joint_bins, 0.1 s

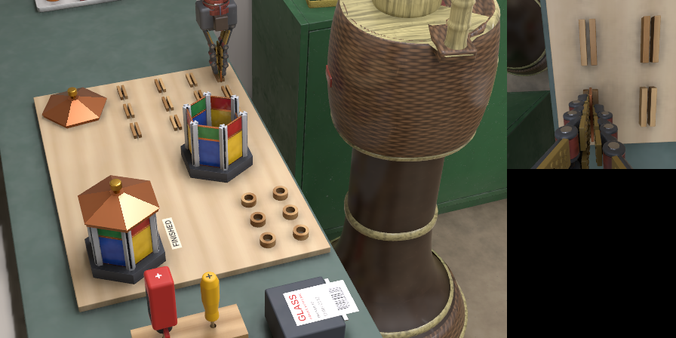R joints 14 18 47 100 1 15 -116, 462 -104 950, 0 0 -100, 98 20 0, 2. Torso joints 415. Base. Camera 564 1667 2111, -8 -76 -65, -99 11 0

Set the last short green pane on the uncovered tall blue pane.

128 126 127 129 128 129 128 0 128 128 128 128
